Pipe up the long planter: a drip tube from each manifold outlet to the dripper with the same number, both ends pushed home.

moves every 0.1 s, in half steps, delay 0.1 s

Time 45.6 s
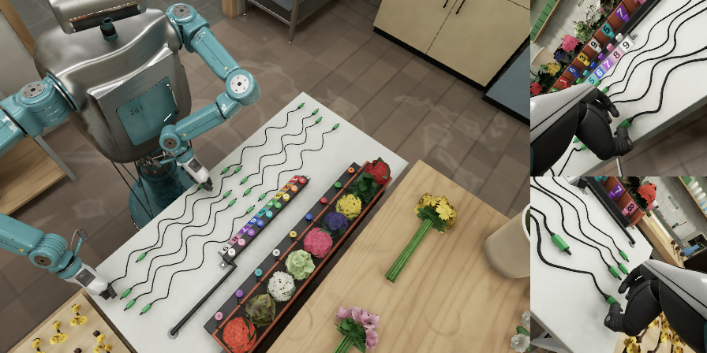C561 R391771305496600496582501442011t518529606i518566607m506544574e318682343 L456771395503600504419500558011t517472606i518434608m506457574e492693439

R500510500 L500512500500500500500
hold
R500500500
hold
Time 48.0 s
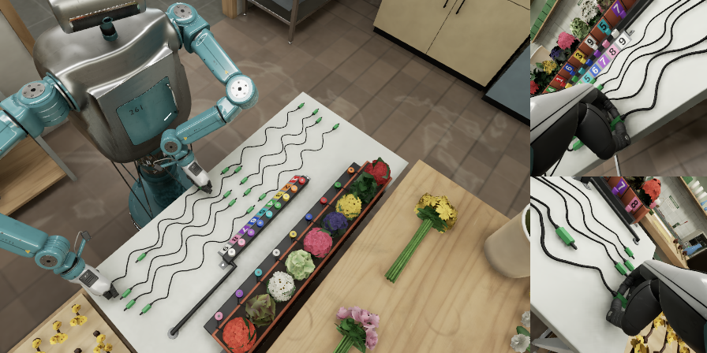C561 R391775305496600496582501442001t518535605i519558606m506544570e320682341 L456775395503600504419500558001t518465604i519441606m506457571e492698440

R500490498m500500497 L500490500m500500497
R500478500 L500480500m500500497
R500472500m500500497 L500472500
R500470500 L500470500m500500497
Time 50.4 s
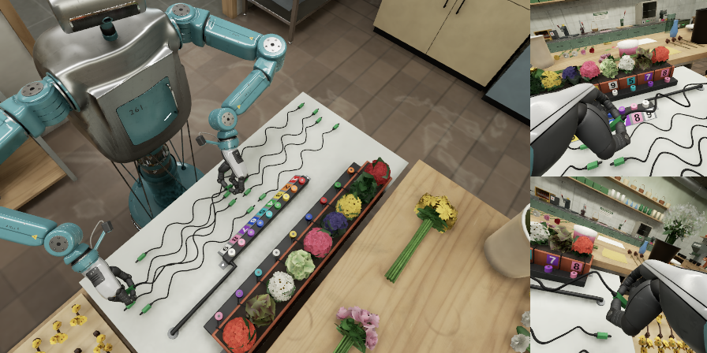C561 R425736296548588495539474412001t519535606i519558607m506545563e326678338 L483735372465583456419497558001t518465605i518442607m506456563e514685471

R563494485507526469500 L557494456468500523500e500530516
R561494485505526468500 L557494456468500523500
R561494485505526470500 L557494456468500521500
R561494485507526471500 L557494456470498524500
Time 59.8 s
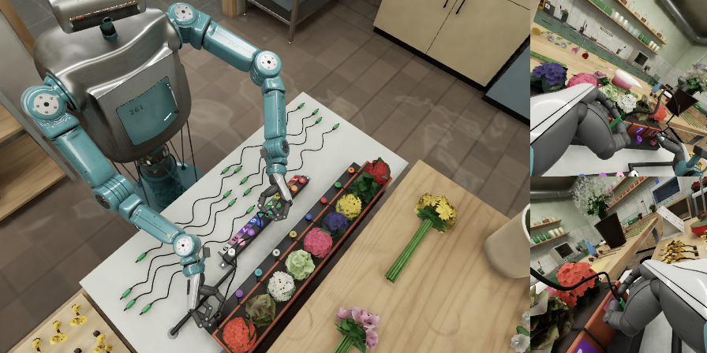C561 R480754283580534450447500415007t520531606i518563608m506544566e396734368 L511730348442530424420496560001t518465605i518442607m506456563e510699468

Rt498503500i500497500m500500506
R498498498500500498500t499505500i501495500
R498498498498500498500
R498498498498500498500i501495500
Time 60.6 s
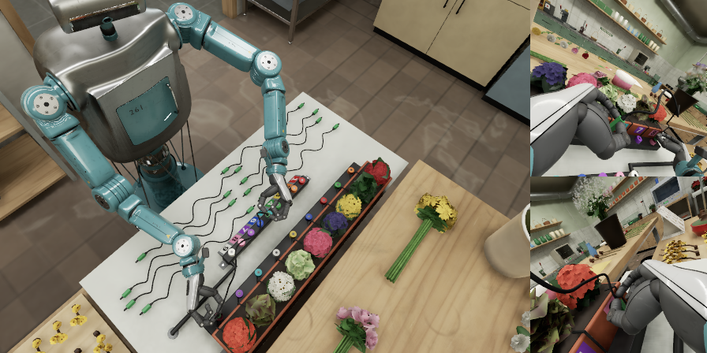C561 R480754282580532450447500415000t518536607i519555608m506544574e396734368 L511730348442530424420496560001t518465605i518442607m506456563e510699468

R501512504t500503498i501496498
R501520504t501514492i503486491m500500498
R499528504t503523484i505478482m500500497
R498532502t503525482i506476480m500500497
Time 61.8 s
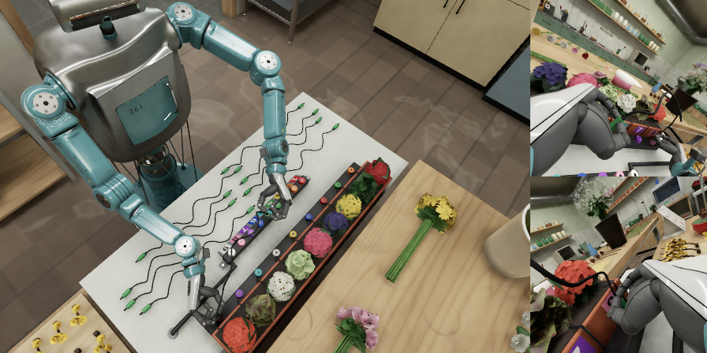C561 R481756283581530449447499415000t519538605i519553608m507544566e397733368 L511730348442530424420497560001t518465605i518442607m506456563e510699468

R496520501
R498508502
R500498502m500501499
R500492502
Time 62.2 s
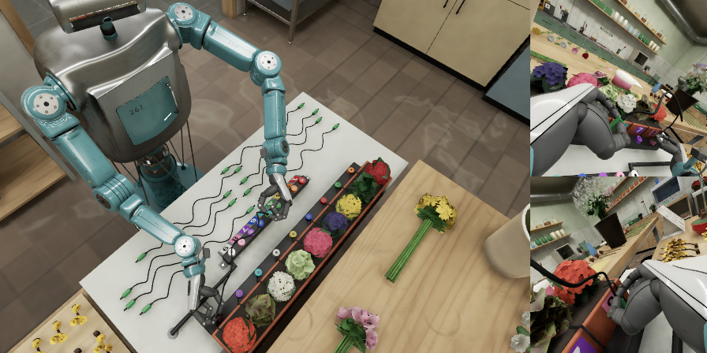C561 R481756283580532449447500415000t519539605i519553608m507544564e397733368 L511730348442530424420496560001t518465605i518442607m506456563e510699468

R500490500
hold
hold
hold
hold
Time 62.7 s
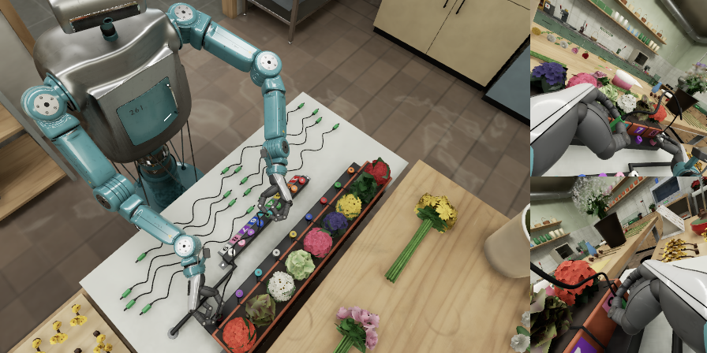C561 R481755283580532449447500415000t518539606i519552608m507545563e397734368 L512730348442530424420496560001t518465605i518442607m506456563e510699468

Rt503524482i506476480
Rt503522485i505479483 L488502496
R500496502t501510493i502491492m500498503 L469508489498498502500
Rt500496499i500507498m500500506 L445514479493496503500
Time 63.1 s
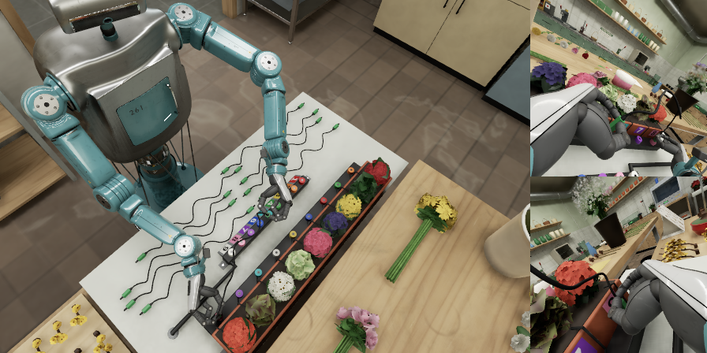C561 R481755283580532449447500415000t518539606i519552608m507545563e397734368 L511730347442530424420496559001t518465605i518442607m506456563e510699468

Rt499490502i498513499m500500506 L424520470493492503500
R495490503t500488503i498514500m500500506 L422532468493490503500
R489484504t500491502i498510501m500500506 L434550468493490505500
R485462508t500497499i499503500 L458562473495492503500
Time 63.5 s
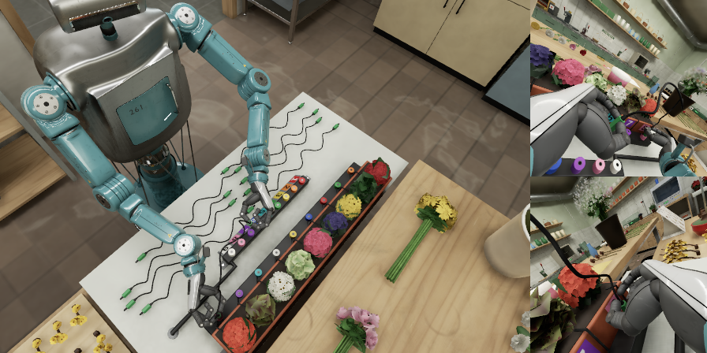C561 R481753283580531449447500415008t518531607i518563607m507544570e396734368 L497734341445526420417497556001t518465605i518442607m506456563e499719465

R478438513i500499500e470518499 L480568483498496502500
R472426522500496502500t500501499e455518491 L497564491
R468428536501488504500e445520489 L503556494
R464444547503480507500e434522492 L503538496
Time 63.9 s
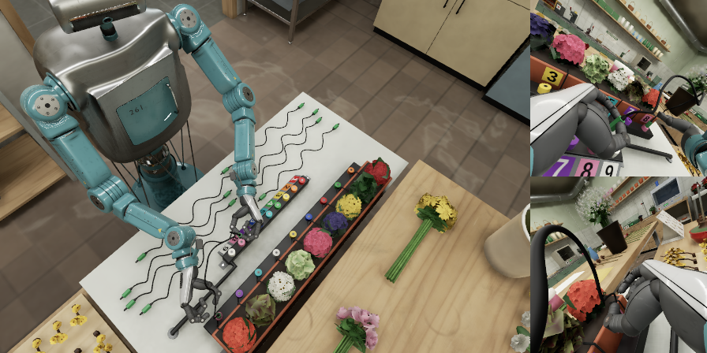C561 R476741286581532450448500415012t518528606i518566607m507544574e390737368 L491748337448523418415497553001t518465605i518442607m506456563e488728461

R465466559503472509500e424520492 L500518498
R464482563503468509500e419514489
R466488564503466509500e417506485
R466488562502466510500e420498480
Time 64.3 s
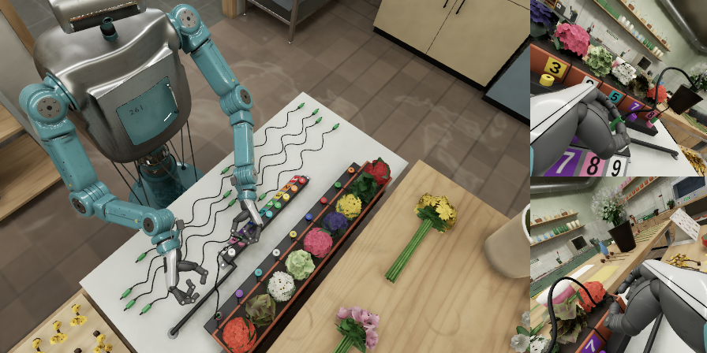C561 R469733298586538466464499407012t518528606i518566607m507544574e375741366 L492753337448523418415497553001t518465605i518442607m506456563e486729459

R466488562502466510500e423490476
R468490562502466510500e427484477
R468490560503468509500e431480475
R474490551503472509500e443478477
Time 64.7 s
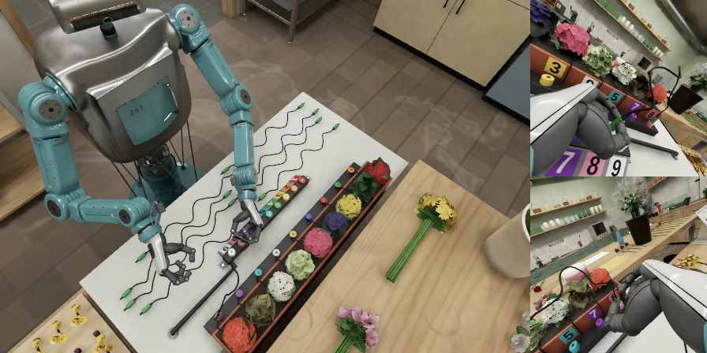C561 R462731313589545488488498401012t518528606i518565607m507544574e358740362 L492753337448523418415497553001t518465605i518442607m506456563e486729459

R480492539503478507500e456478481
R486496526501486504500
hold
R500500502502498500500
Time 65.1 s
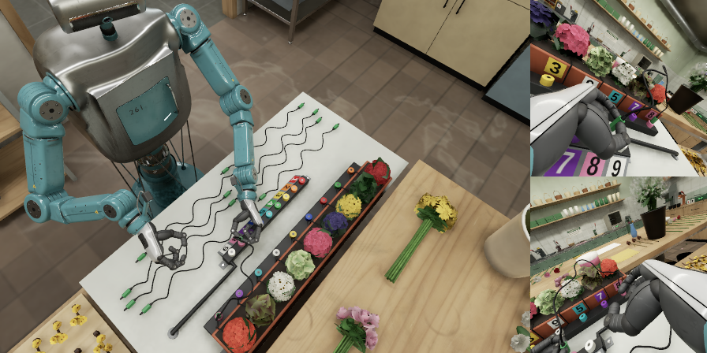C561 R457729322587549503504500400012t518528606i518565607m507544574e349736359 L492753337448523418415497553001t518465605i518442607m506456563e486729459

hold
hold
hold
hold
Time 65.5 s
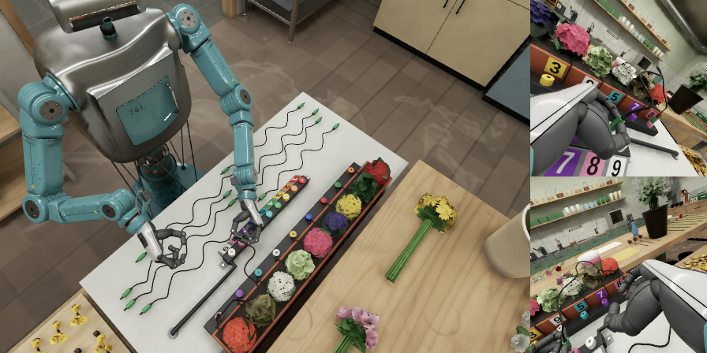C561 R457729323587550504505500400012t518528606i518565607m507544574e348736358 L492753337448523418415497553001t518465605i518442607m506456563e486729459

hold
L500506500
L500512500498498500500
L498514500
L500514502
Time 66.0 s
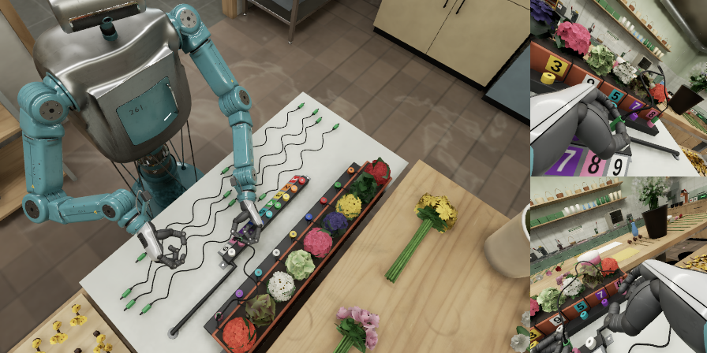C561 R457729322587550504505500400012t518528606i518565607m507544574e348736358 L492755337448522417415497553001t518465605i518442607m506456563e485729458

L502512502
L503512505
L505512507
L507518509
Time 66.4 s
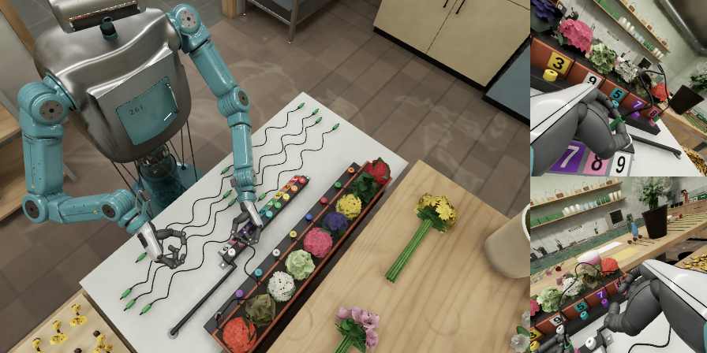C561 R457729323587550504505500400012t518528606i518565607m507544574e348736358 L492756337448522417415497553001t518465605i519442607m506456563e484730458

L507520509502500500500
L507520509
L505518509
hold
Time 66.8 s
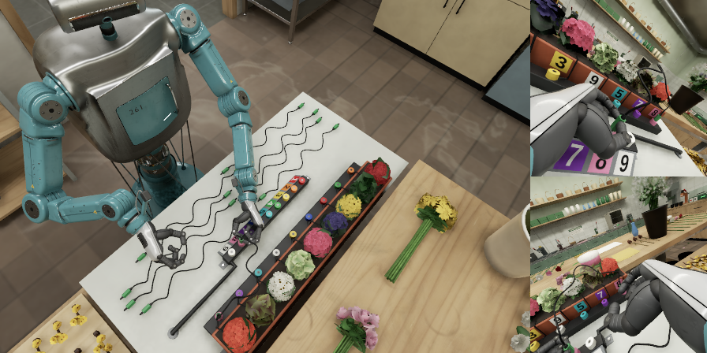C561 R457729323587549504505500400012t518528606i518565607m507544574e348736358 L492758338448521417415498553001t519465605i519441607m506456563e484730458

hold
hold
hold
hold
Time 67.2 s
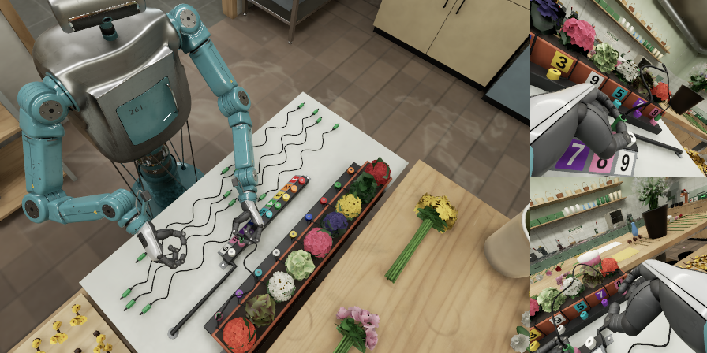C561 R457729323587550504505500400012t518528606i518565607m507544574e348736358 L493758338448521417415498553001t519465605i519441607m506456563e484730459

hold
hold
hold
L502510502502500500500t500489494i502512493m500499500
L500504500500500500500t500496498i501505498m500499500
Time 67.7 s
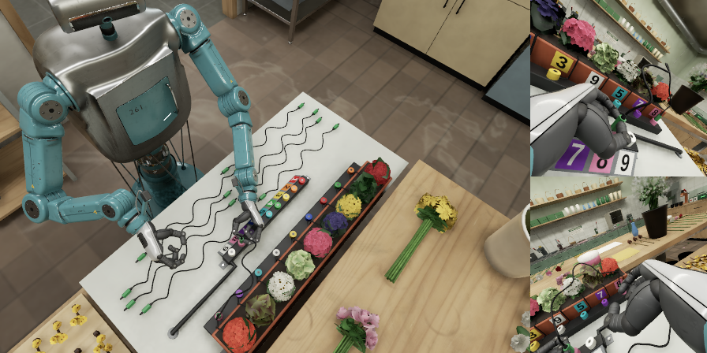C561 R457729323587549504505500400012t518528606i518565607m507544574e348736358 L493758338448521417415498553001t519465605i519441607m506456563e484730459

Lt500501500i501500500m500501500
L500502502t500501500i500499500m500501500
L500494500t500502500i500498500
L502484498498500498500t500503501i499497500
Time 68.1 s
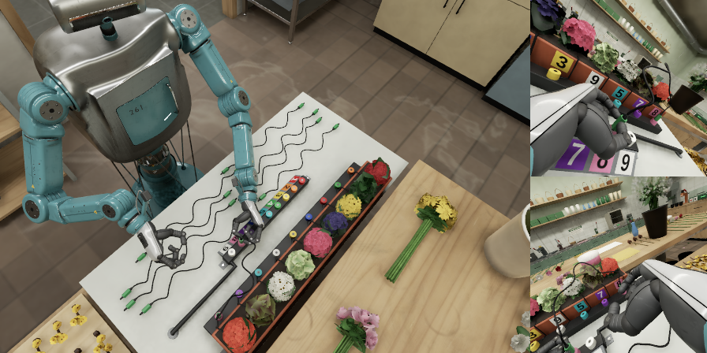C561 R457729323587550504505500400012t518528606i518565607m507544574e348736358 L493758338448521417415498553003t519466605i519440608m506456563e484730459

L502478498499500496500t500503500i500497500
L502480500
L502488500500500498500i500499500m500500503
Lt499500500i499499500m500501506
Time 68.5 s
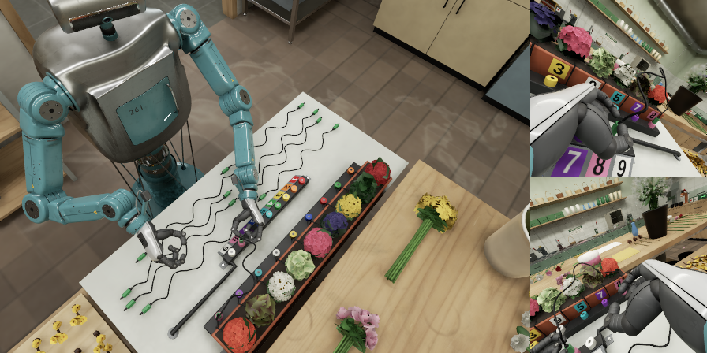C561 R457729323587550504505500400012t518528606i518565607m507544574e348736358 L493754338448522417415500553007t519469605i519437608m506456563e485730460

Lt499501501m500502507
Lm500501507
Lt499498501i500503500m500499506
L498500498t499495500i500505500
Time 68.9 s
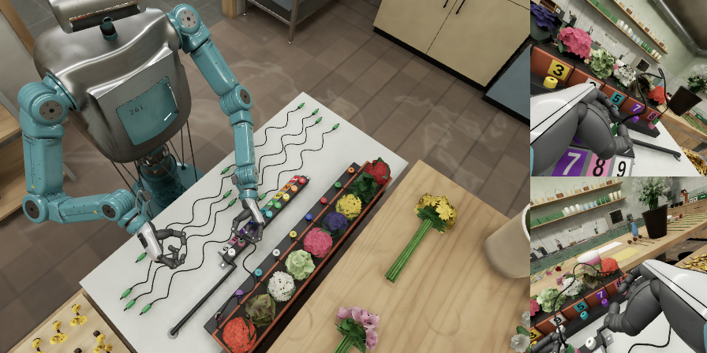C561 R457729322587550504505500400012t518528606i518565607m507544574e348736358 L493754338448522417415500553007t518470606i518437608m506458571e485730460

L497500493i501505500
Li501505500
Li500505500
Lt500499500i500505500
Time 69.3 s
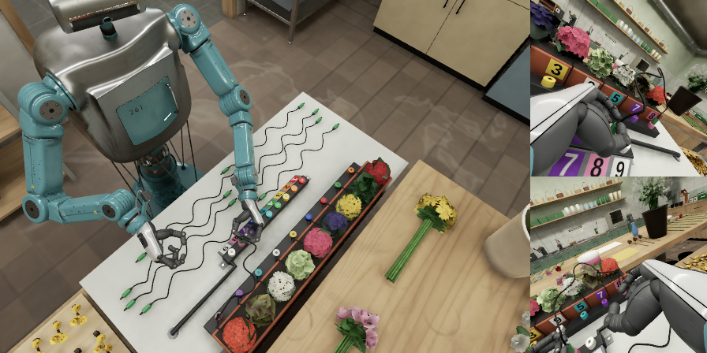C561 R457729322587550504505500400012t518528606i518565607m507544574e348736358 L493754337448522417415500553001t517465606i519442608m506456574e485729459

Lt500498500i500505500
L502506502t500497500i500505500
L501512504t501495497i501506496m500500499
L501518506t502487493i503512492m500500497
